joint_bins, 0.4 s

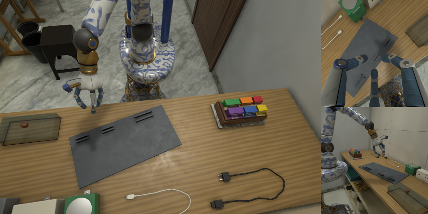R joints -8 7 -43 117 22 32 109, 473 -235 1009, 44 -16 -89, -86 -38 -35, 39, tips 0 -27 147, 24 14 146, -24 14 146. Torso joints 483. Base. Camera 841 -46 1610, -49 12 -87, 14 99 6

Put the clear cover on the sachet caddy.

168 167 126 94 157 146 109 70 128 128 128 128 128 128 128 128 128 128 128 128 128
